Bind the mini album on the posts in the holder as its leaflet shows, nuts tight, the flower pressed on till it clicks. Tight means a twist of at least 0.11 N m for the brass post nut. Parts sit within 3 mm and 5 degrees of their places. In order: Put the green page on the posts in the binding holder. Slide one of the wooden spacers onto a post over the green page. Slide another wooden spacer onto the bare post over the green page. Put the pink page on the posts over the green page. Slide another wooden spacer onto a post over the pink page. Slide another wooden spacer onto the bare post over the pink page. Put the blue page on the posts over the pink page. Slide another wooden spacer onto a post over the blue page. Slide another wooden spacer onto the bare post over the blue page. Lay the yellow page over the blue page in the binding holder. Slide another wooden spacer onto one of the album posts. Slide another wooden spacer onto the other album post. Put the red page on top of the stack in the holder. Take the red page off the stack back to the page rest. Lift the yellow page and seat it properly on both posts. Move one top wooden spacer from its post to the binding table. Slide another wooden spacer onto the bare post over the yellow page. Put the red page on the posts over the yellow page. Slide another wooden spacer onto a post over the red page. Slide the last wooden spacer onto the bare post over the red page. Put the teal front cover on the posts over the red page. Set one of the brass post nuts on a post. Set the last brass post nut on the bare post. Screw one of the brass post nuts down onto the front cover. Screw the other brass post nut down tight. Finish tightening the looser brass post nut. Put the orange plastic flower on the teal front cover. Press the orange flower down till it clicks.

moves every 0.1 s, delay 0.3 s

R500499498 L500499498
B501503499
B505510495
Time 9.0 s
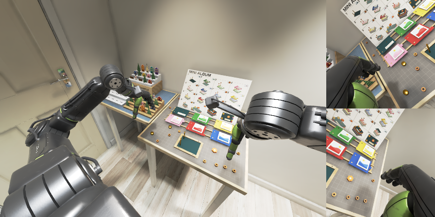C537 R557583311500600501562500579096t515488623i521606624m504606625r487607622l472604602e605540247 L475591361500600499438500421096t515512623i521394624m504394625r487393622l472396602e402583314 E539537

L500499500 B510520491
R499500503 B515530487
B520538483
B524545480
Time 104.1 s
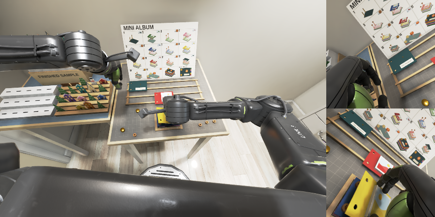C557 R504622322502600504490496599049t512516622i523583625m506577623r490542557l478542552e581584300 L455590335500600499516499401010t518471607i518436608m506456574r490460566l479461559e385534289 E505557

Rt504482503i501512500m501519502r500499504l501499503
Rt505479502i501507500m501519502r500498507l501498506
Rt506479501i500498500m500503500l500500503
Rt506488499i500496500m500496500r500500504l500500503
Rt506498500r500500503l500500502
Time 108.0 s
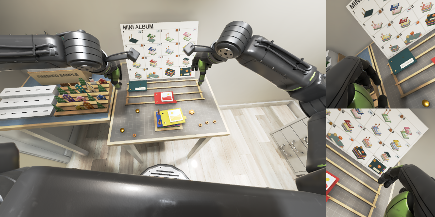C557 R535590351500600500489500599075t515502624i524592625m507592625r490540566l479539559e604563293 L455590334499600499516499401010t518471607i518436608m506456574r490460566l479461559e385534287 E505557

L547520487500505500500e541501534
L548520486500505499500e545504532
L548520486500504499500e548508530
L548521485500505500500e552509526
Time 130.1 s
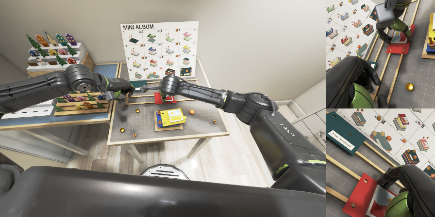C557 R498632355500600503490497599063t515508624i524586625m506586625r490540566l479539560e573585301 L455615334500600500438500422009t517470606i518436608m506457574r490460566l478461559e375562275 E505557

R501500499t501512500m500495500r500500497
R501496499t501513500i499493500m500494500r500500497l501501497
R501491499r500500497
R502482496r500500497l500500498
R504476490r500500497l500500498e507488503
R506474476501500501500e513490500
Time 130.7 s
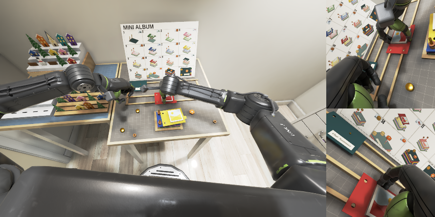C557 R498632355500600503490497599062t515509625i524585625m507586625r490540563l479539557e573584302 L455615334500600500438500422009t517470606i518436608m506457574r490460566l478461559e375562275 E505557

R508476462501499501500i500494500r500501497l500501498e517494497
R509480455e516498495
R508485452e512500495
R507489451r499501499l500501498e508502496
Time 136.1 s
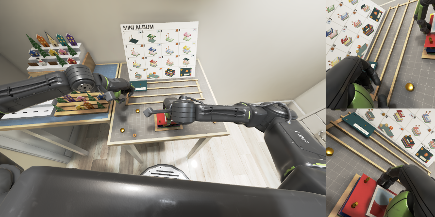C557 R503624320492600500490499599069t515505625i524589626m507588625r490542556l478541551e586587296 L455615334500600500438500422009t517470606i518436608m506457574r490460566l478461559e375562275 E505557

R503485501
R510481511500496500500r500499502l500499502
R520481522500493499500m499499500r500499506l500498505
R527484530500491499500e529479493
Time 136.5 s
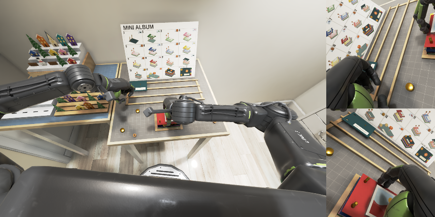C557 R503624320492600500490499599074t515503625i524591626m506591626r490542556l478541551e586587296 L455615334500600500438500422009t517470606i518436608m506457574r490460566l478461559e375562275 E505557

R531488535500490498500e529478491
R533489537501489498500r500500502l501500502e527480489
R532488537501489499500r500500502
R532488537501489499500r500500502l500500502
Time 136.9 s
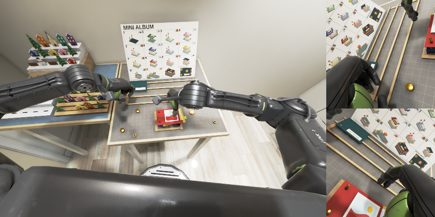C557 R510616329494600499480500598074t515503625i524591626m506592626r490541561l478539555e594579295 L455615334500600500438500422009t517470606i518436608m506457574r490460566l478461559e375562275 E505557

R532488536501489498500r500500502l500500502
R532489536501490498500r500500502
R529490533501490498500l500500502
R522492525501492499500
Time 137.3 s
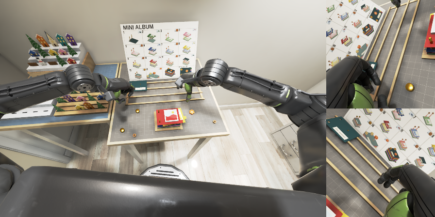C557 R524611346497600499464500593074t515503625i524591626m506592626r490541564l479539557e604572291 L455615334500600500438500422009t517470606i518436608m506457574r490460566l478461559e375562275 E505557

R514495515501495499500
R507497506
hold
hold
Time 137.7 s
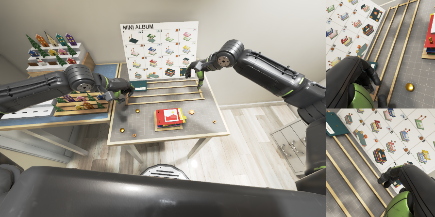C557 R536607361499600499451500587074t515503625i524591626m506592626r490541566l478539560e606568290 L455615334500600500438500422009t517470606i518436608m506457574r490460566l478461559e375562274 E505557

R496500494500502500500i500499500
R490502487500504500500t501505500i500497500m500497499r500500499l501500499
R482504477500506500500t501500500i500499500m500499500r500499500l501500500
R476506469501508500500t500505500i500497500m500497500r500500499l500500499
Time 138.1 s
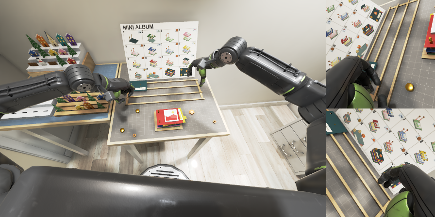C557 R538606363500600500449500586074t515503625i524591626m506592626r490541566l478539560e606567290 L455615334500600500438500422009t517470606i518436608m506457574r490460566l478461559e375562274 E505557

R472507465501509500500t500501500i500499500m500499500r500500501l500500501e493507504
R470507463500510500500t500505500i500497500m500497500r500500499l500500499e490507507
R470507463500510500500t500499500i500501500m500499500r500500501l500500501e485509510
R470507463501510500500i500501500e480511512
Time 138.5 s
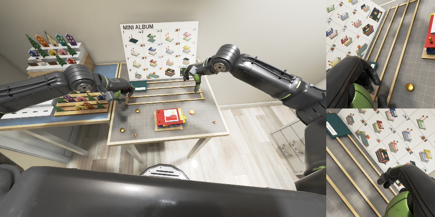C557 R530608353500600501457499591070t515505625i524589625m506590625r490540565l479539559e605569290 L455615334500600500438500422009t517470606i518436608m506457574r490460566l478461559e375562274 E505557

R470507463501510500500m500501500
R470506463500510501500
R473507466500510500500
R476508471501510500500
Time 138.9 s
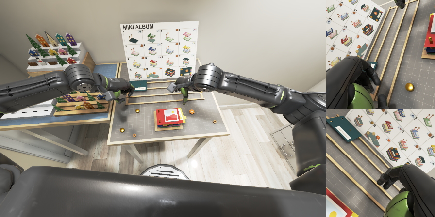C557 R517612337500600502472498596066t515507625i524588626m506588625r490540566l479539560e599573294 L455615334500600500438500422009t517470606i518436608m506457574r490460566l478461559e375562275 E505557

R484509479500506500500
R492509488
R497506494
R500501498500500500500
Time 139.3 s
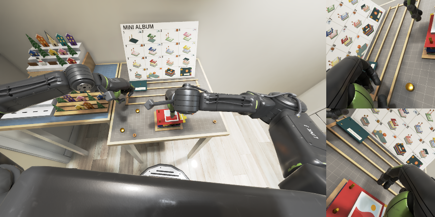C557 R506615324499600503485497599068t515506625i524588625m506588625r490540566l478539560e585580299 L455615334500600500438500422009t517470606i518436608m506457574r490460566l478461559e375562275 E505557

hold
hold
R501505500
R502511500e502502498
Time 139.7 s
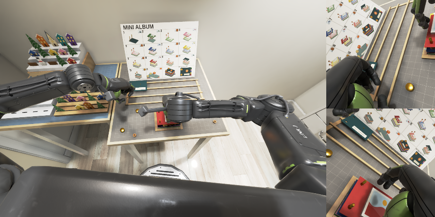C557 R503618320499600502489498599068t515506625i524588625m506588625r490540566l478539560e582583300 L455615334500600500438500422009t517470606i518436608m506457574r490460566l478461559e375562275 E505557

R502513500
R502511500
R501506499
hold
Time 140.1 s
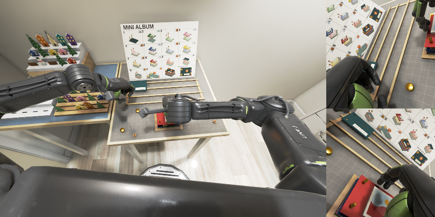C557 R503621320500600502489498599068t515506625i524588625m506588625r490540566l478539560e582583299 L455615334500600500438500422009t517470606i518436608m506457574r490460566l478461559e375562275 E505557

hold
R501500499t500503500i500495500m500495500
hold
Rt500503500m500495500
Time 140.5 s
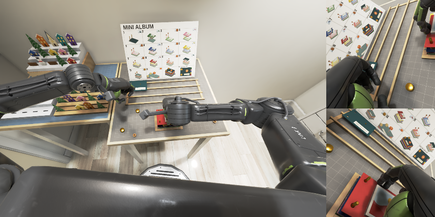C557 R503624320500600502489497599068t515506625i524588625m506588625r490540566l478539560e583585298 L455615334500600500438500422009t517470606i518436608m506457574r490460566l478461559e375562275 E505557

Rt500503500i500501500
Ri500498500m500498500l500500499
Rt500507500i499496500m500497500r500500497l500500497
R501499499t500511499i499494500m500495499l501500497
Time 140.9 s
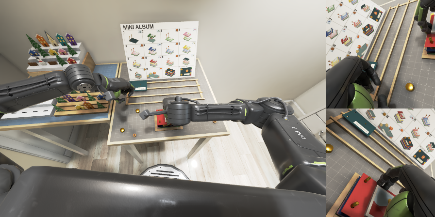C557 R503624320499600503489497599063t515507625i524585625m506585625r490540566l478539560e583585298 L455615334500600500438500422009t517470606i518436608m506457574r490460566l478461559e375562275 E505557

R501495499r500500497
R501491499t501512499i500494500m500494499r500500497l501501497
R500488499m500494499
R500485499r500500497l500500498
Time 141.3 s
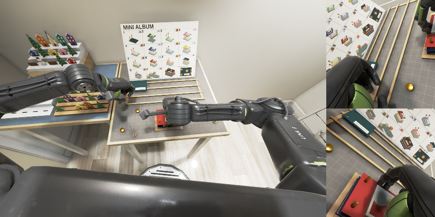C557 R503624320500600502489498599062t515508625i523585626m506585625r490540564l479539557e583585298 L455615334500600500438500422009t517470606i518436608m506457574r490460566l478461559e375562275 E505557

R501484499r500500497l500500498
R501485499
R501491499r500501497l500501498
hold
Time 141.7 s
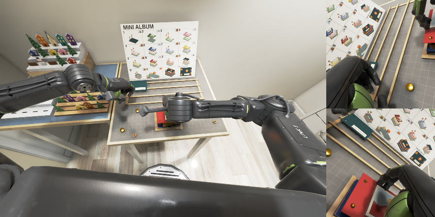C557 R503618320499600502489498599062t515508624i524584626m506584625r491540560l479540555e582583299 L455615334500600500438500422009t517470606i518436608m506457574r490460566l478461559e375562275 E505557

hold
R500499508r499501499l500501499
R499498519
R498498533e497491504
